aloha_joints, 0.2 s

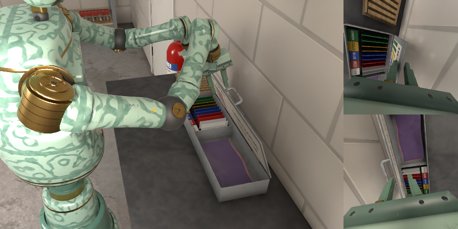R joints 68 -8 -47 73 84 -142 16, 551 25 256, 31 -1 -95, -95 1 -31, 36. L joints 53 35 -43 101 69 -106 -15, 587 224 218, 57 -1 -82, 82 0 57, 18. Torso joints 415. Base. Camera 154 -893 861, 20 78 -59, 97 -24 0
[0.932, 0.605, -0.754, 1.762, 1.203, -1.848, -0.266, 0.17, 1.178, -0.135, -0.814, 1.273, 1.458, -2.477, 0.282, 0.33, 0.415, 0.000, 0.000, 0.000]

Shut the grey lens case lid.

[0.887, 0.636, -0.754, 1.833, 1.178, -1.835, -0.235, 0.14, 1.178, -0.135, -0.814, 1.273, 1.458, -2.477, 0.282, 0.33, 0.415, 0.000, 0.000, 0.000]
